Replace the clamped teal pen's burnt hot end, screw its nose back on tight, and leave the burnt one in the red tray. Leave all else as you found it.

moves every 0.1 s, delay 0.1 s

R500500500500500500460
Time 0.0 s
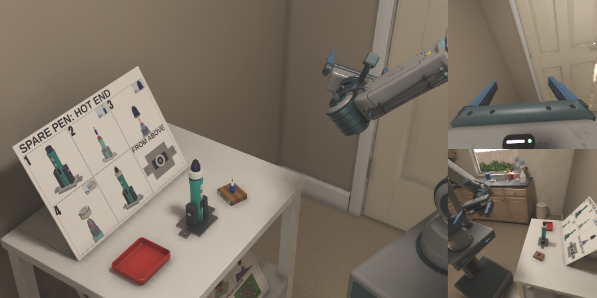C536 R578689591525507597594522474110e629631512

R491502498499501507460
R477506495497502519460
R463510493495504531476
R457512491494507540500
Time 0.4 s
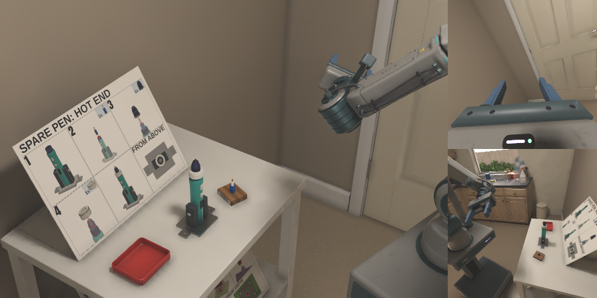C536 R572691590525514596588538472057e627631514

R457513490493510544500
R459513490493513544500
R462512491493515543500
R463512492493517542500
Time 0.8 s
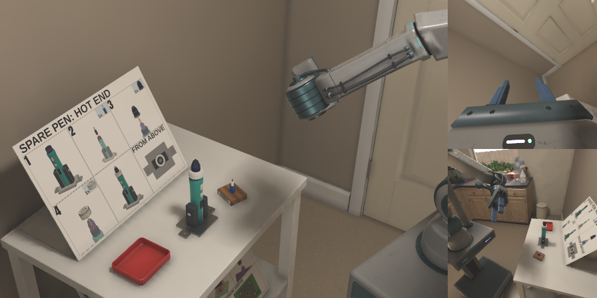C536 R552697586524540588538580453056e615631525

R465512491493520542500
R466512491492523540500
R466511491491525538500
R467511491491527537500
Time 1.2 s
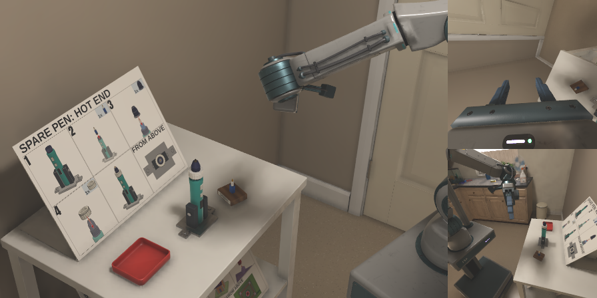C536 R538702582521562576473578443056e607633531

R467512491491529536500
R467512491490531534500
R467511490490532531500
R467511490489534529500
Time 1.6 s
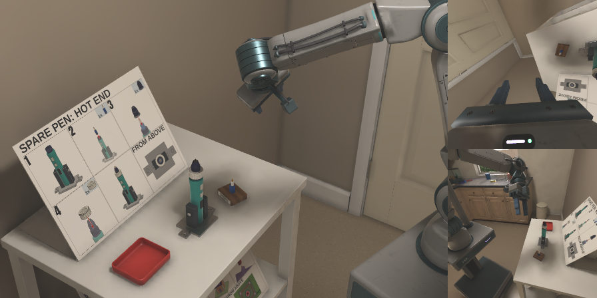C536 R524706578516580558420544460056e599636537

R467512490489536527500
R466513490488538525500
R465514489488539522500
R465514489487540520500
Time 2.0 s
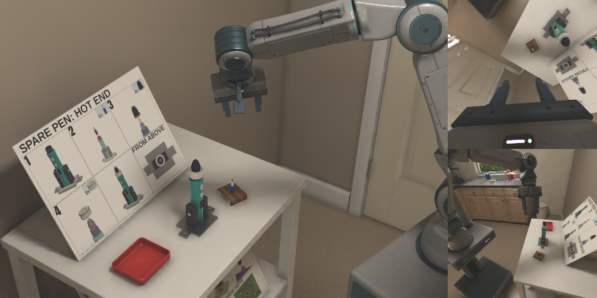C536 R510711574510592537401508507056e589641543

R464515489486541517500e474517516
R462516488486541515500e473520517
R461521488486541512500
R461527488485541510500
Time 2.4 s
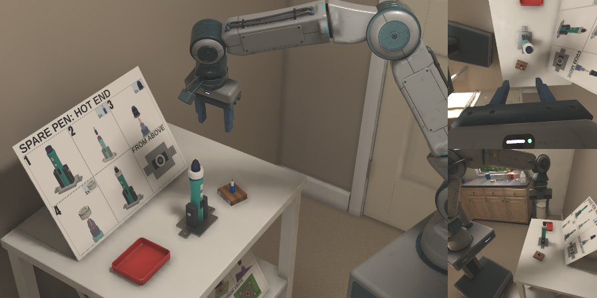C536 R494719569504599513422495562056e578649550

R470530490488533507500
R483530495492520504500
R495522498496509502500
R500510500499503501500
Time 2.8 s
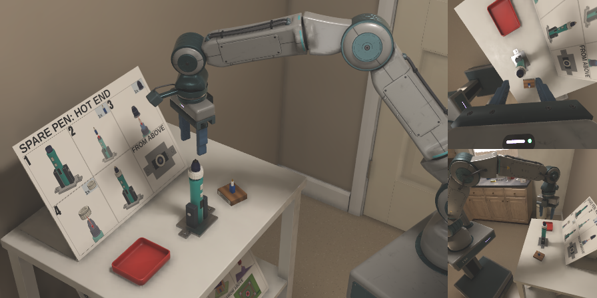C536 R485730567500600500447500585056e571655553

R500502500
hold
hold
R502509499
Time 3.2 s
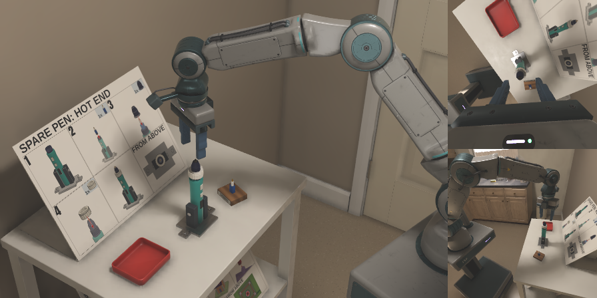C536 R485731567500600500447500585056e571655553

R504522496
R504531496
R502534498
R500528500
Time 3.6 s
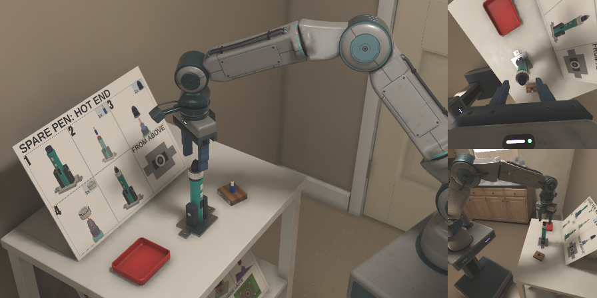C536 R487742565500600500447500585056e570656553

R500519500
R500510500
hold
hold
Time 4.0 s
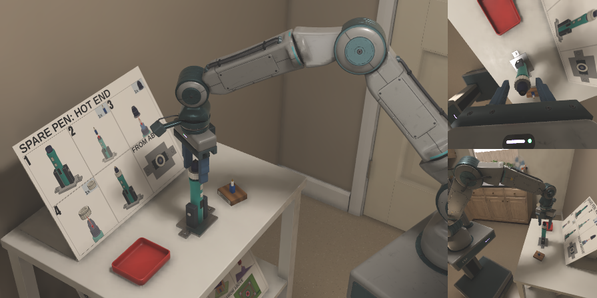C536 R487747565500600500447500585056e568658554

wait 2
R500500500500500500460
R500500500500500500460
R500500500500500500460
R500500500500500500490
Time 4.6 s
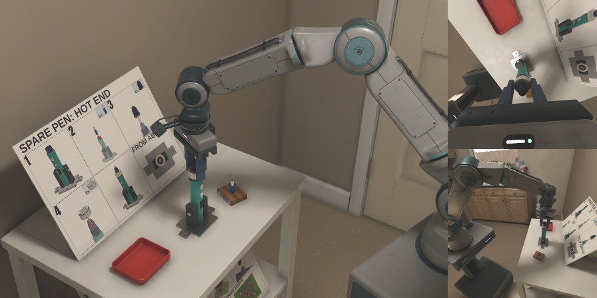C536 R487747565500600500447500585034e568658554

R500500500500500500490
R500500500500500500490
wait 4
R500500500500476500500e502503510
R500500500500451500500
R501500501500439500500
R501500501500438500500
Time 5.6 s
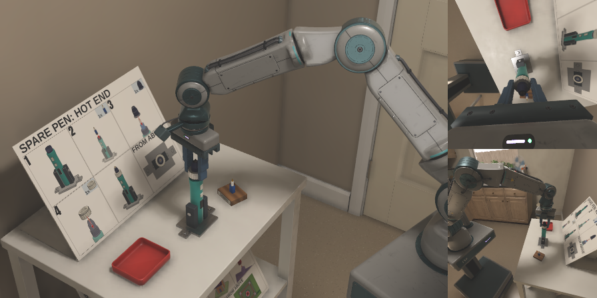C536 R486747565500600500416500555034e569659558

R500500501500438499500e503508518
R500500501500438499500
R500500501500439499500
R500500501500439499500e502511517
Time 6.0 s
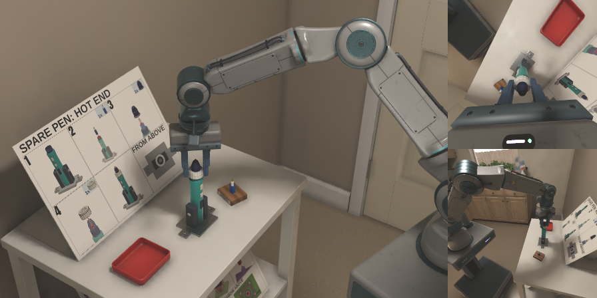C536 R487747565500600500405500470034e571662565

R500500501500438499500
R500500501500438499500
R500501501500439500500e501512516
R500501501500439500500
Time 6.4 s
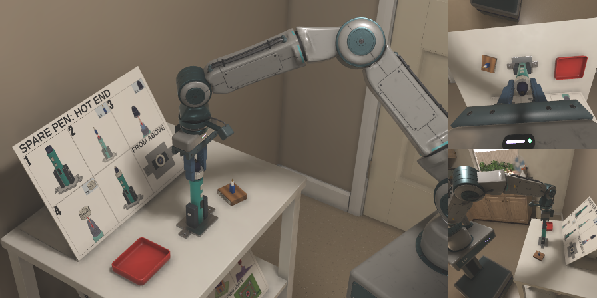C536 R487747565500600500463500407034e572667572

R500501501500438499500
R500501501500438499500e500514515
R501501501500439500500
R501501501500439500500e501515515
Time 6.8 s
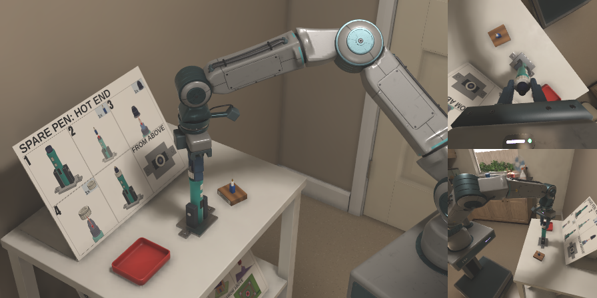C536 R486747565500600500548500412034e572672578

R501501501500438499500
R501501500500438499500
R501501500500439499500e499516512
R501502500500439499500
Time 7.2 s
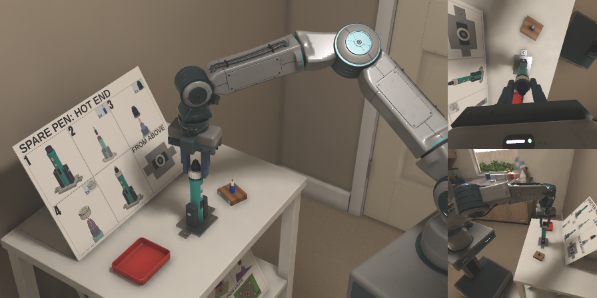C536 R486746565500600500598500481034e572678583

R501502501499438499500
R501502501499442499500e498515509
R501502501500463499500
R501502501500485499500
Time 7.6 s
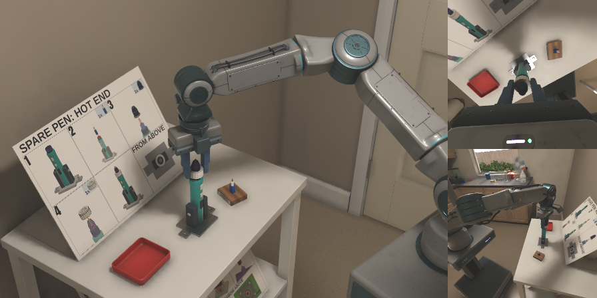C536 R486746565499600500580501560034e572683586

hold
hold
R500500500500500500500
hold
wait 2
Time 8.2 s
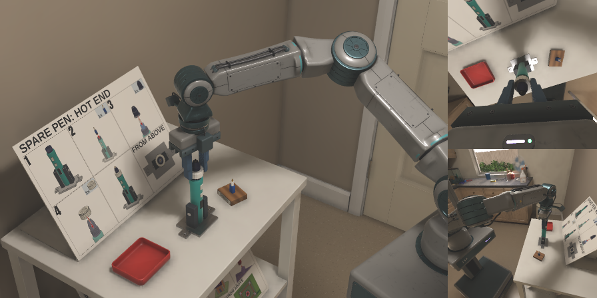C536 R486746565499600500576501565034e571683587

R500500501500500500510
R500500501500500500509
hold
hold
R500500499500502500500
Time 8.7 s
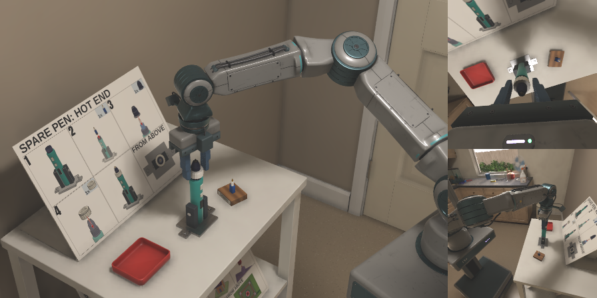C536 R486746566499600500576501565043e572683587

R501501500501521499500
R501501500501544499500
R501501500500558500500e501487492
R501500500500561501500
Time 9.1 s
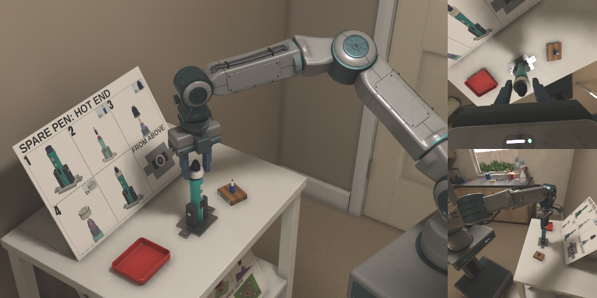C536 R486747565500600500596500529043e572680584

R501500500500562500500e501487491
R500499499501562500500
R499499500501562500500
R500499500500561500500e500487488
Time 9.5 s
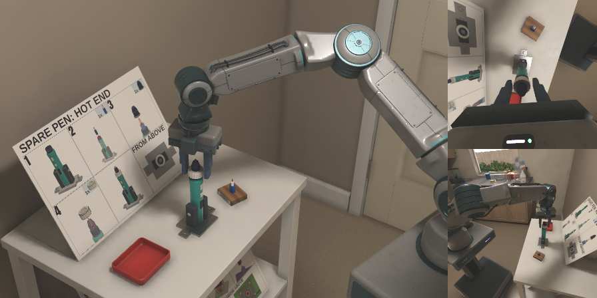C536 R487747565500600500583500445043e572673579

R500499500500561501500
R500500501500561501500
R500499500500562500500e499488486
R500499499500562500500
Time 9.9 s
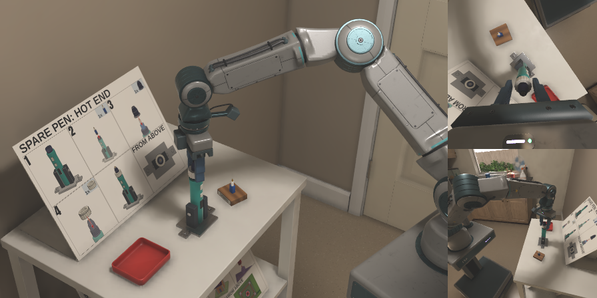C536 R487747565500600500511500401043e572668574

R500500500500561500500
R501500500500561500500e499490486
R500500500500561500500
R500499500500562500500
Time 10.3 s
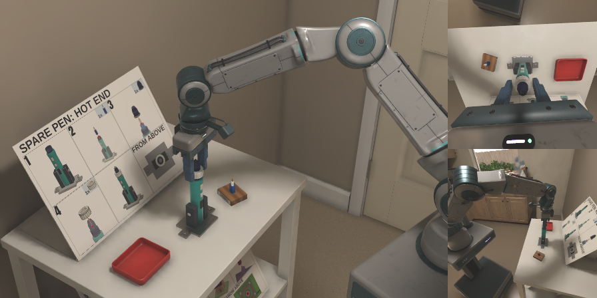C536 R487747565500600500430500429043e571664567

R500499499500562500500e498491484
R500499500501561501500
R500500501501561500500
R500499500500561500500e498493485
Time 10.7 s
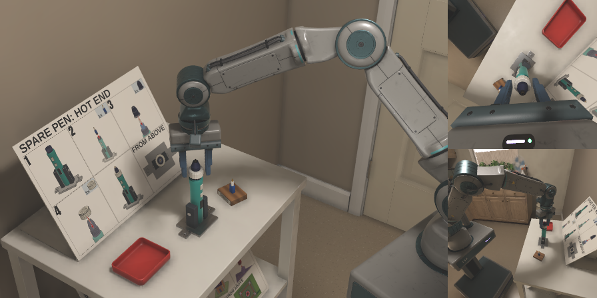C536 R487747566500600500400500509043e570660560

R500500499500562501500
R500500500500560501500
R500499499500541500500
R500499500500518500500
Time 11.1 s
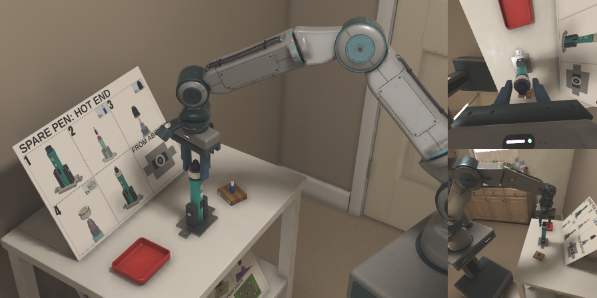C536 R487747565500600500441500581043e568658554

hold
hold
R500500500500500500460
R500500500500500500460
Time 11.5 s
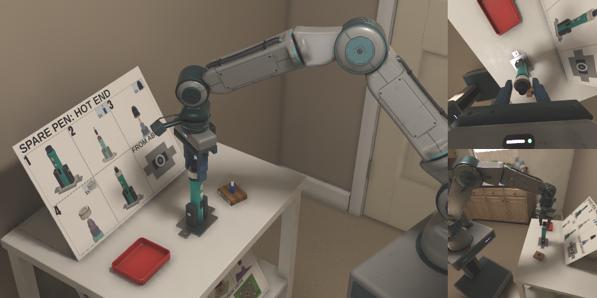C536 R487747565500600500447500585043e568658554

R500500500500500500462
hold
R500500500500498500500
R500500500500480500500e502503509
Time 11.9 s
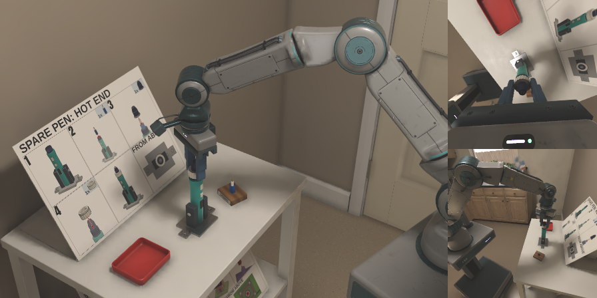C536 R487747565500600500447500585033e568658554

R500500500500457500500
R500500501500442499500
R500500501500439499500
R500500501500438499500e503508518
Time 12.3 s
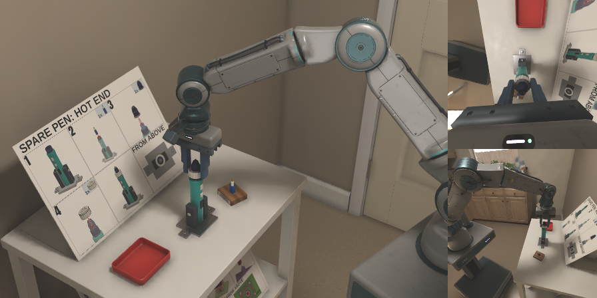C536 R487747565500600500404500529033e570660559

R501500501500438499500
R501501501500439499500
R501501501500439499500
R501501501500438499500e501512518
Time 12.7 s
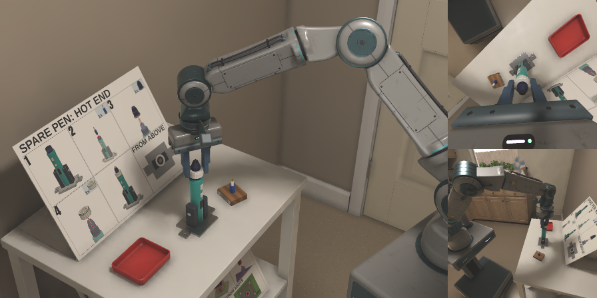C536 R486746565499600500417500444033e571663566

R501501501500438499500
R501501501500439499500
R501501501500439499500e500513516
R501501501500438499500
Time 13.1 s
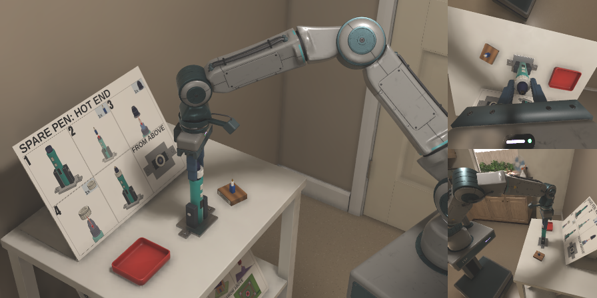C536 R486746565499600500490499400033e572667573

R501501501501438499500
R501501501501439499500e499515514
R501502501500439499500
R501502501500438500500
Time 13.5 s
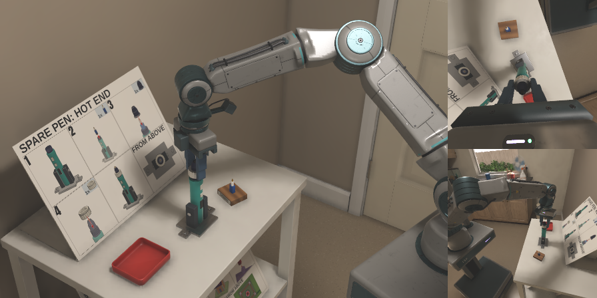C536 R486746565500600500562500422033e572672578

R501502501500438500500e499515512
R501502501500438499500
R501502501500439499500e499517512
R501502501500439499500
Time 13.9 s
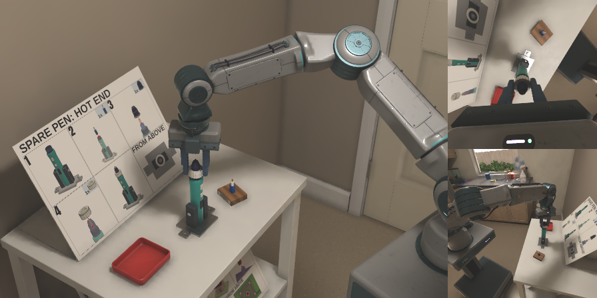C536 R486746565499600500600501510033e572679584

R501502501500440499500
R501502501500458499500
R501502501500481499500
hold
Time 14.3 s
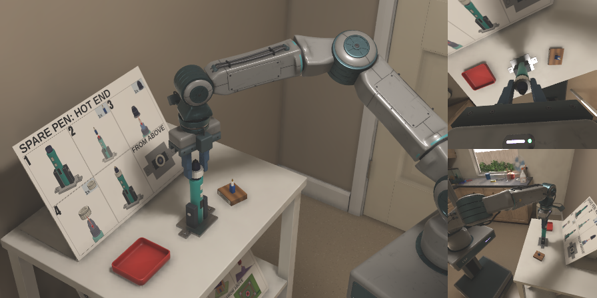C536 R486746565499600500577501564033e572683586

hold
R501502501500501499510
R501502501500501499509
R501502500500502500500
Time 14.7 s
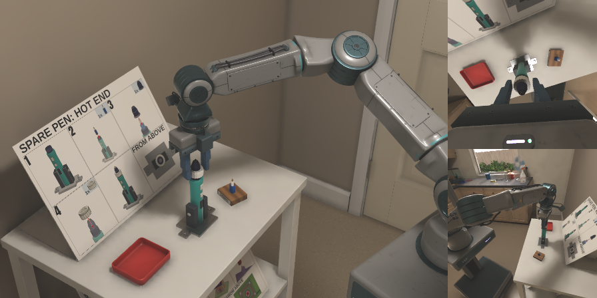C536 R486746566500600500577500564042e571683586

R501500499500520500500e500498499
R500500500500543500500
R500500500500558500500e500488492
R500499499501561500500
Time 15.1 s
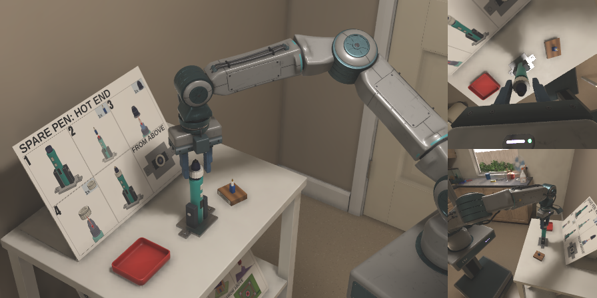C536 R487746566500600500598500519042e572680584

R500499500501562500500
R499499500500562501500e501486489
R500499500500561501500
R501500500500561500500e500487489
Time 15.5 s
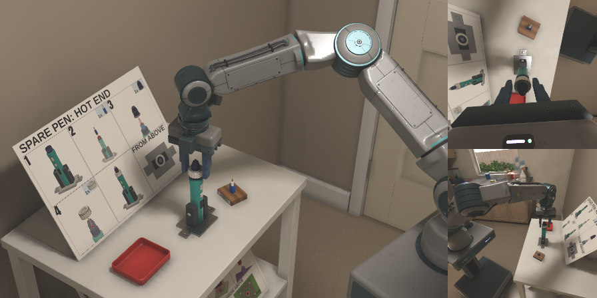C536 R487746566500600500577500436042e572674580

R500499499500562500500
R499500500500562500500
R500499501500561500500e499489486
R500499500500561500500
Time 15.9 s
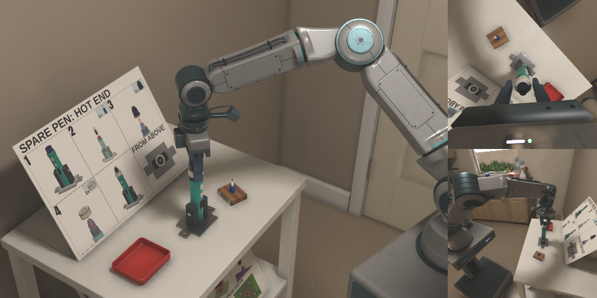C536 R486746565500600500499500400042e572668574

R501499500501561500500
R500499499501562500500e499489485
R500500499500562501500
R500500501500561501500
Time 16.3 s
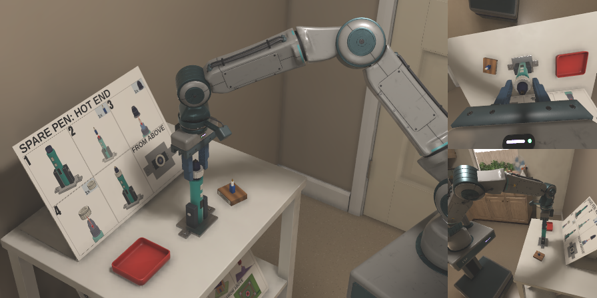C536 R486746565500600500422500437042e571664567

R501500500500561500500
R500499499500561500500e497492485
R500500500500562500500
R500499501500562501500
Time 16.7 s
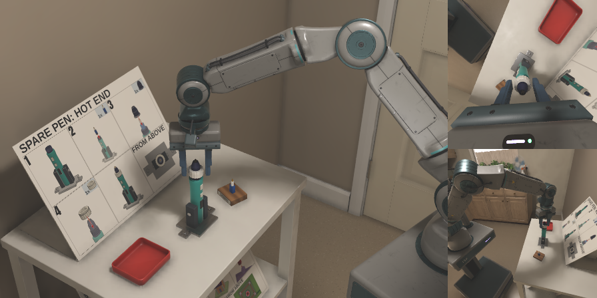C536 R487746565500600500402500520042e570660561

R500499500500561501500
R500499499500559500500e498496486
R500500500500542500500
hold
